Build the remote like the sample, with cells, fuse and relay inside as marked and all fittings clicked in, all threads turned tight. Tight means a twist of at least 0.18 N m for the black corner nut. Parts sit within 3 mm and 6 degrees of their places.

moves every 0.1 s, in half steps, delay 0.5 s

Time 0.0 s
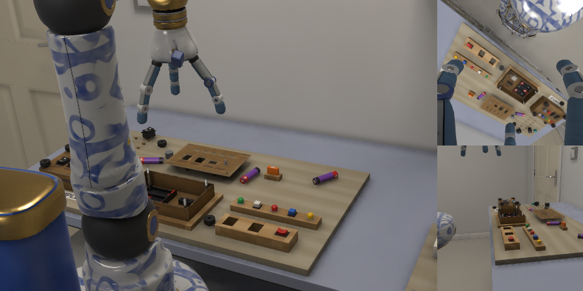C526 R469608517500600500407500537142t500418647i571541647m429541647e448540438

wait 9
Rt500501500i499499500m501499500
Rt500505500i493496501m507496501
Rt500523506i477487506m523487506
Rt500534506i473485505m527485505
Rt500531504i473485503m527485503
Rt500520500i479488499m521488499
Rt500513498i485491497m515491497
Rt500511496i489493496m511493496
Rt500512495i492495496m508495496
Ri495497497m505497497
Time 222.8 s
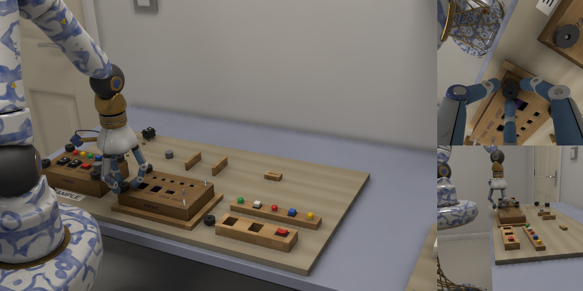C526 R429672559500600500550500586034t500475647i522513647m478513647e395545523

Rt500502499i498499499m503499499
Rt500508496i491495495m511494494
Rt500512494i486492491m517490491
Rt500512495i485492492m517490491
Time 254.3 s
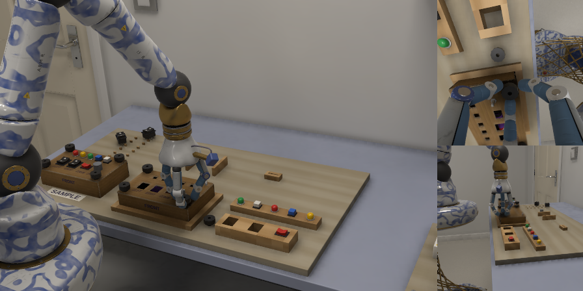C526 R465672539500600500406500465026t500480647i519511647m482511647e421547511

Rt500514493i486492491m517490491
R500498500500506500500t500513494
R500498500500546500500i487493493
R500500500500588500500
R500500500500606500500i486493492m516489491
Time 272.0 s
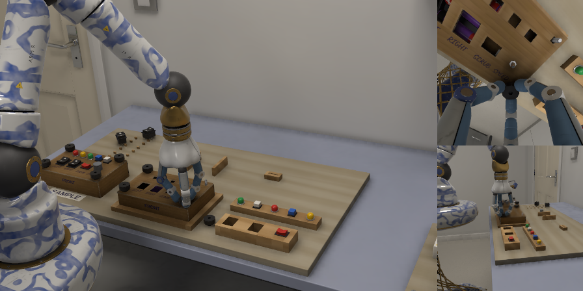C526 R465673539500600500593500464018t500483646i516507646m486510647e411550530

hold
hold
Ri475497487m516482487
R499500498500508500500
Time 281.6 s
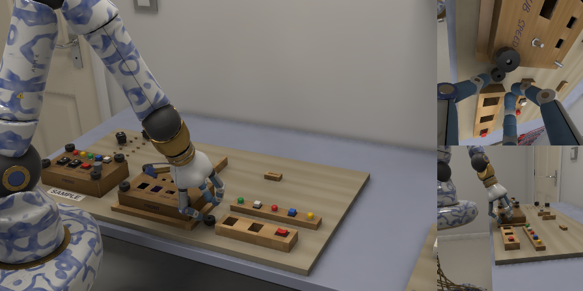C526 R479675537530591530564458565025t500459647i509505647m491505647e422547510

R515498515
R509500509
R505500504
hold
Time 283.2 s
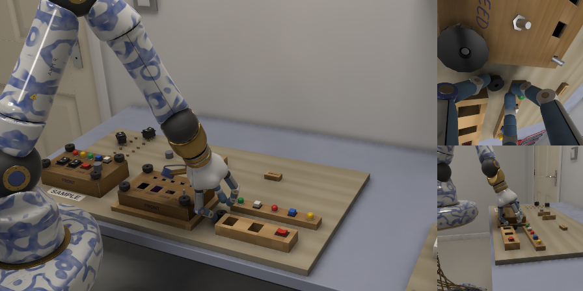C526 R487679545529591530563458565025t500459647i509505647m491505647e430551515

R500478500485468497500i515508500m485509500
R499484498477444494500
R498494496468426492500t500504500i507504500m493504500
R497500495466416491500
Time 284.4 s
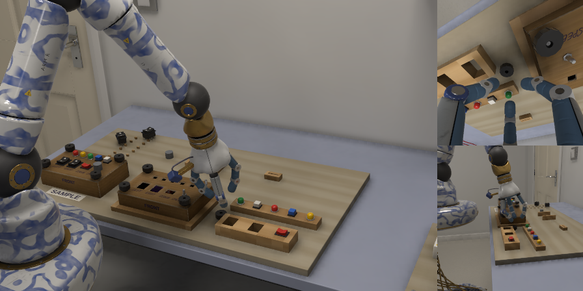C526 R485674543516597517481486597038t500473647i523513647m477513647e425550519

R499518498492458506500
R499516498496480502500
R500506500500494500500
hold
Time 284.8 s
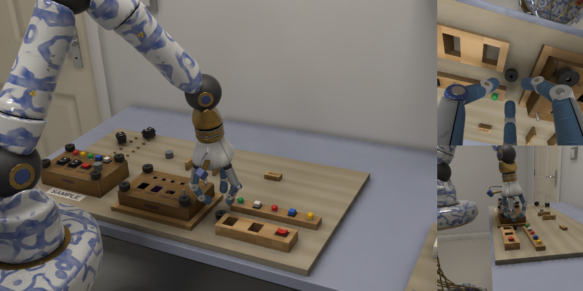C526 R484674541505600506424500565038t500473647i523513647m477513647e428552521

hold
R502518499498500501500
R501534497
R502534499
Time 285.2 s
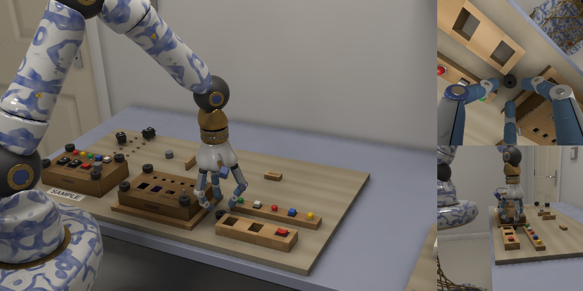C526 R484677541500600500406500534038t500473647i523513647m477513647e431555522

R499526498
hold
R500504500
hold
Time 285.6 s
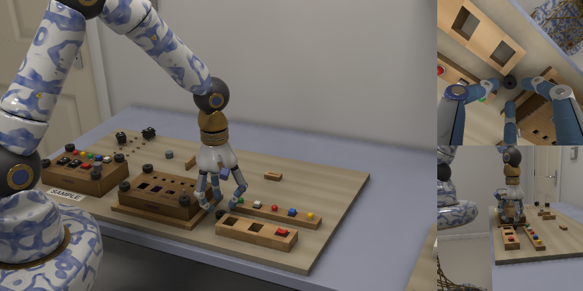C526 R484677541500600500406500533038t500473647i523513647m477513647e433556523

hold
Rt500503500i498499500m503499500
R500498500t500509500i493496500m507496500
Rt500505500i497498500m503498500
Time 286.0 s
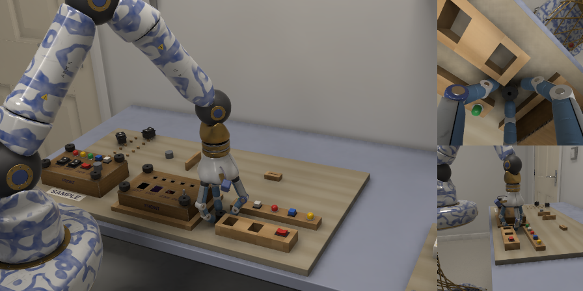C526 R484684540499600499406500533038t500473647i523513647m477513647e436558524

Rt500505498i494497498m506496498
Rt500502500i498499500m502499500
Rt500504500i496498500m504498500
hold
Rt500499500i496498500m499500500
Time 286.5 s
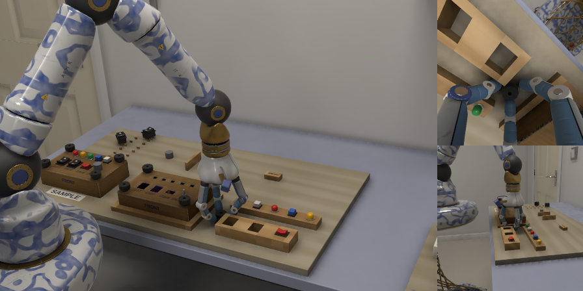C526 R484684541500600500406500533029t500478647i520511647m480512647e436558524

Rt500503499i497498499m504498498
Rt500506497i493496496m509495496
R500498500t500507497
R500488500
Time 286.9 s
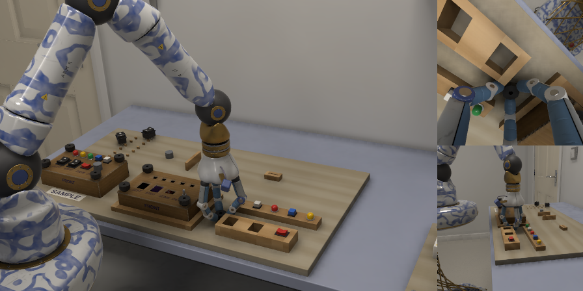C526 R485684541500600500406500533022t500481647i517510646m483510647e436558524

R499478498m507496497
R499484498
hold
hold
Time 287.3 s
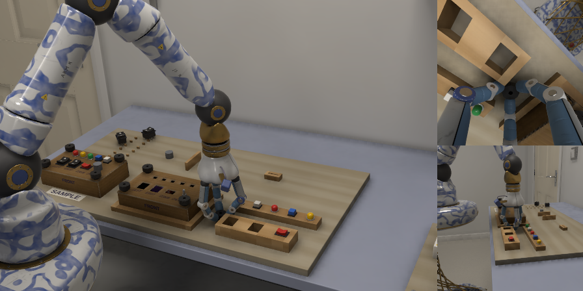C526 R484684540500600499406500533020t500482646i516509646m484509646e436558524

hold
R500484500
R499468503500496500500
R495456512500484500500
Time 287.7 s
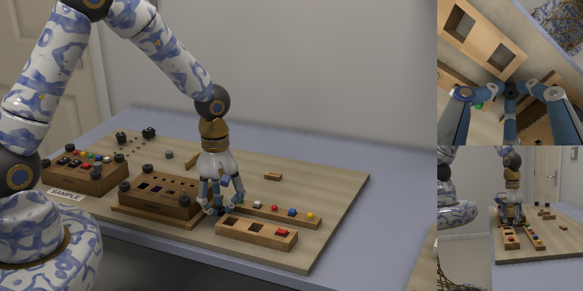C526 R484681540500600500406500533020t500482646i516509646m484509646e434557523

R490452528500468500500
R481460546500446500500
R476468561500428500500e480492504
R477472562500426500500e483494507
R476476558501432502500t500507497i492495496m509495495e493496499
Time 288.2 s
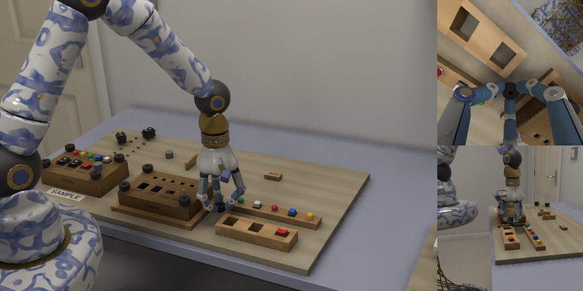C526 R484678541500600500405500532020t500482646i516509646m484509646e432555522

R482482543501446502500i491494496m510494495e502498492
R490488528500464500500t500508497e506498490
R495494516500482500500i490495495e505500493
R498498505
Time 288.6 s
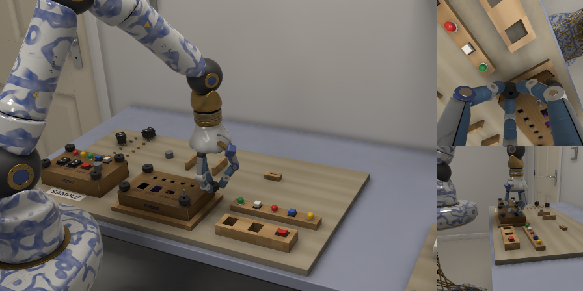C526 R481669550500600500400500494020t500482646i516509646m484509646e427552521

Rm510494495
hold
R500502500
R500512500502500499500
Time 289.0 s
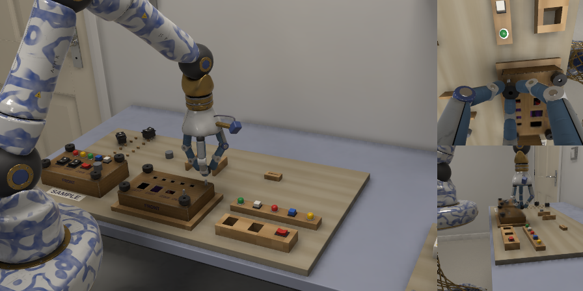C526 R477665560500600499411500455020t500482646i516509646m484509646e426551520

R502524499503500501500e520508494
R502526499e524510494
R502522499e517508498
R498518501e513506500
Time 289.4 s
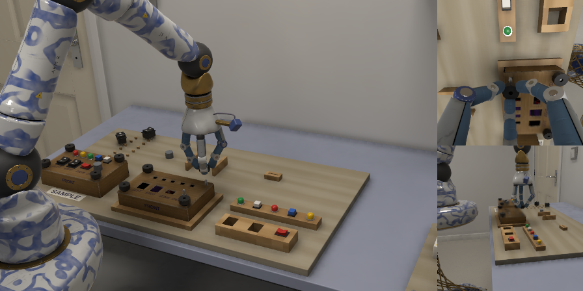C526 R477665560500600500412500452020t500483646i516509646m484509646e427552520

R500516500e512506498
R502510499e508504498
hold
hold
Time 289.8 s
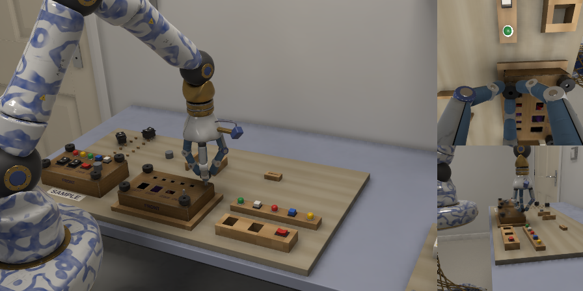C526 R477669560499600501412500452020t500483646i516509646m484509646e430553519

R500502500500546500500
R502502499500594500500
R502502499500612500500
R502502499500612500500
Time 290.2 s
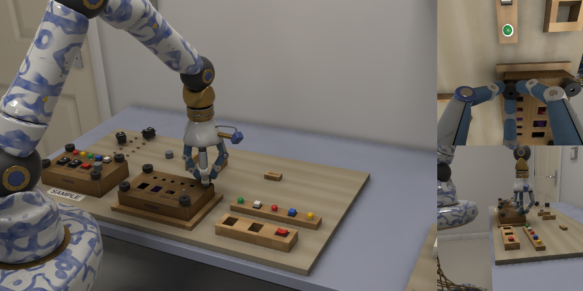C526 R477672560500600501412500452019t500483646i515509646m484509646e432554519

R502502499498612501500
R502502499498614501500
R502502499500614500500
R500502500500612500500
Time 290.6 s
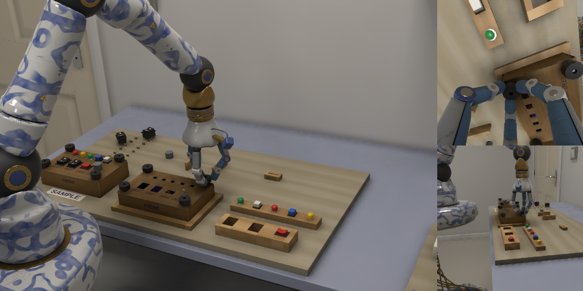C526 R477672560500600501400500495020t500483646i516509646m484510646e431554521

R500502500500612500500
R500502500500612500500e481504528
R502502499500612500500
R503502501500612500500
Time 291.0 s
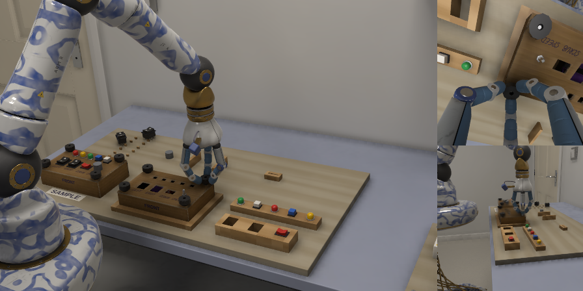C526 R477672560500600500423500564020t500483646i517509646m485510646e428554525

R503502501500614500500i489496496m508492496
R503502501500614500500
R503502501500612500500
R503502501500612500500t500508496i488497495m507493496e478512532
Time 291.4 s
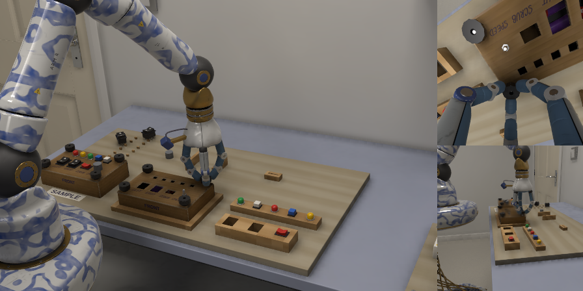C526 R477672560500600500506500600020t500483646i517509646m485510646e424554530

R503502501500614500500
R502502499500614500500
R502502499499612498500
R502502499499612498500
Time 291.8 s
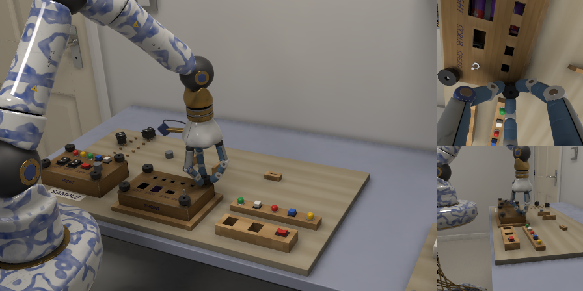C526 R477672560500600500579500562020t500482646i517508646m485509646e421556535

R502502499500612500500
R504502498500614500500t500509496i490497496m509495496e479522536
R502502499500614500500
R502502499500612500500
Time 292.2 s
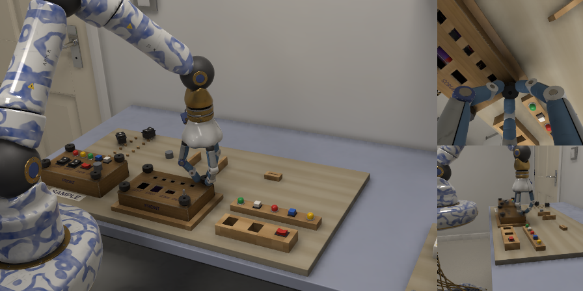C526 R477672560499600500598501482020t500481646i516508645m485508646e416558541

R502502499500612500500
R502502499499612498500
R501502497499612498500e478534539
R501502497500606500500
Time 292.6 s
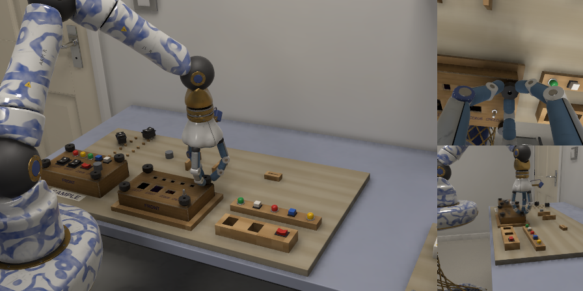C526 R477672560500600500552500415020t500481646i515508645m484507646e412562548

R502502499500568500500i492497497m510495495
hold
hold
hold
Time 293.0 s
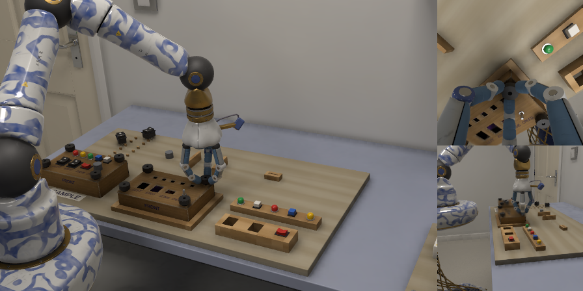C526 R477672560500600500481500402020t500482646i515508645m484508646e408567555

R501502497500506500500t500505498i496498498m505497498
R501502497500512500500t500499500i499500500m500499500
R502500499i501501500m499500500
R502498499500496500500t500499500i502501500m499501500
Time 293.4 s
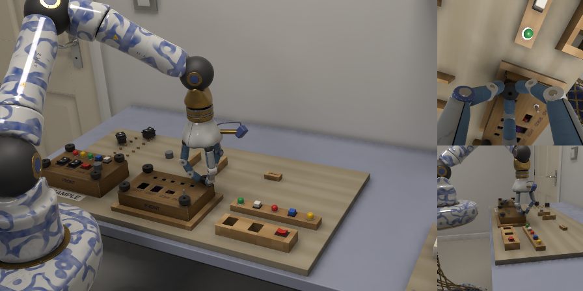C526 R477672560500600500436500423020t500482646i515509645m484508646e405571560

R500494500500454500500t500498500i502501500m499501500
R500490500500412500500t500497500i503502500m498501500
R500492500500392500500t500496500i503502500m497502500
R500494500500388500500
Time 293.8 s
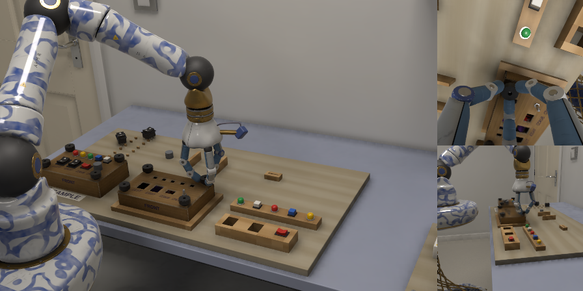C526 R477672560500600500433500426021t500481646i516509646m482508646e405572560

R500496500500388500500i502501501m498502500e515476469
R500498500500390500500t500499500i502501501m499502500
R500500500500390500500i502501501
R500500500500388500500t500499500
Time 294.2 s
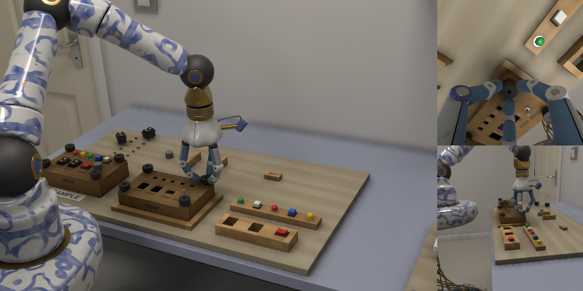C526 R477671560500600500461500408026t500479646i518510646m480509647e406568557

R500498500500388500500i501501500
R500498500500388500500
R499500498500388500500
R500500500500390500500
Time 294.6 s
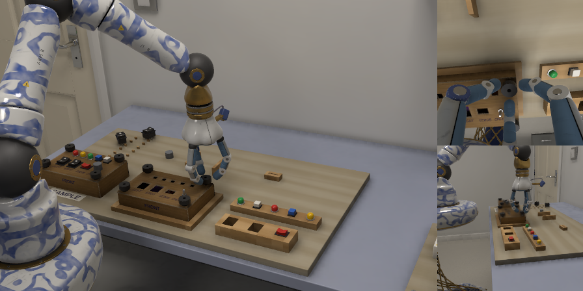C526 R477670560500600500553500415033t500475646i521512646m478512647e410563550

R500500500501390502500e517492477
R502500499500388500500
R500500500500388500500
R500498500500388500500
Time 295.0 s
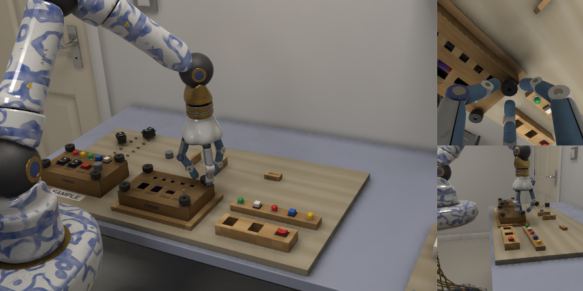C526 R477670560500600500599500484034t500475646i522512646m478512647e415558542

R500498500500388500500
R500500500500390500500
R500500500498390501500
R500500500500388500500
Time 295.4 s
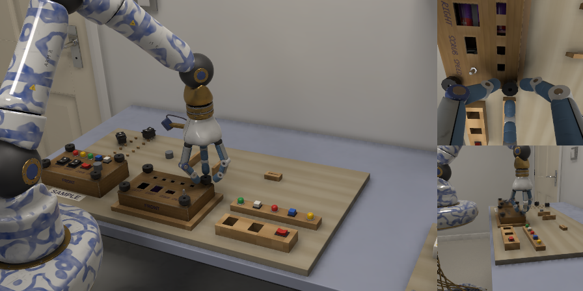C526 R477670560500600500577500563034t500475646i522513646m478512647e419556536

R499500498500388500500
R499500498500390500500
R500500500500390500500
R502500499500388500500e510498485
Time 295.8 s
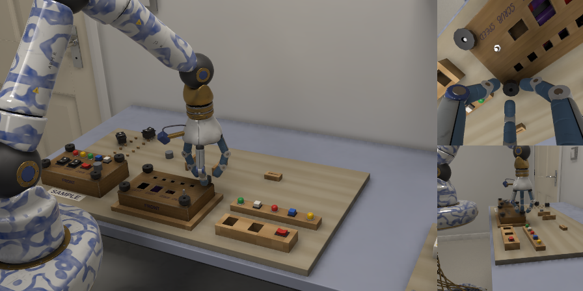C526 R477670560500600500504500600034t500475646i522513646m478512647e423554531

R500502500500388500500
R500506500500388500500
R500506500500390500500
R500506500500398500500
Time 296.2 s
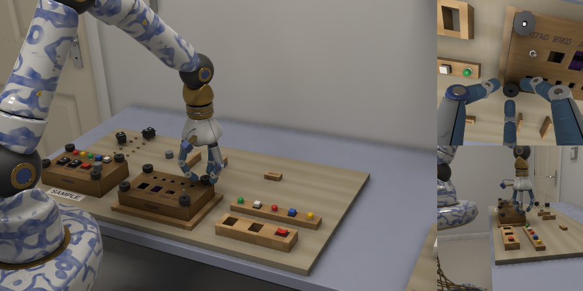C526 R477670560500600500428500569034t500475646i522513646m478512647e426554526

R500504500500436500500
R500500500500478500500
hold
hold
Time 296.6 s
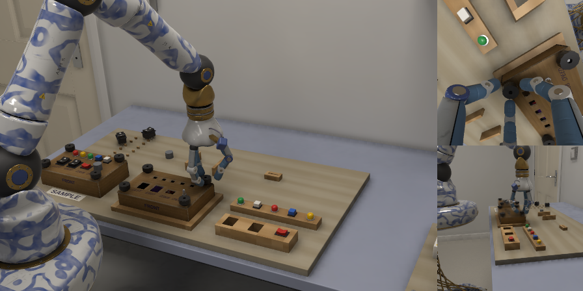C526 R477671560500600500400500502034t500475646i522513646m478512647e429554522

R500500500500500500500t500502500i498499500m503499500
Rt500504500i496498500m505498500
Rt500504500
Rt500504500i496498500m505497500
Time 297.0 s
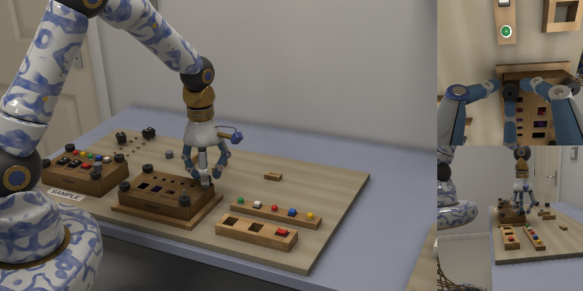C526 R477672560500600500411500454034t500475646i522513646m478512647e432554520

Rt500504500i496497500m505497500
Rt500504500i496497500m500500499
Rt500504500i498499500m500500499
Rt500501500i498499499m503498499
Rt500505497i491495495m512493495
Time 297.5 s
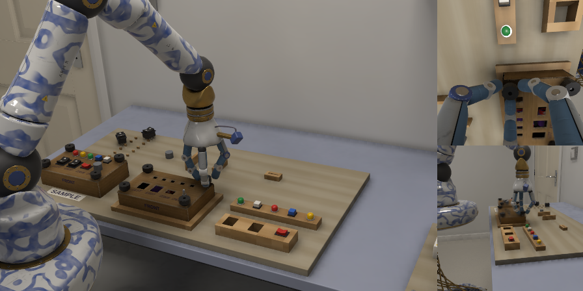C526 R477672560500600500411500454027t500479646i518511646m482511647e432554520

Rt500511494i484490490m520489490
R500500500500508500500t500515492i480488488m523487487
R500500500500546500500t500510496i486492493m516491492
R500500500502588499500t500510495i485492492m516490491
R502500499500608500500t500512494i483491491m517488490
R502500499500612500500t500514493i481490489m519487488
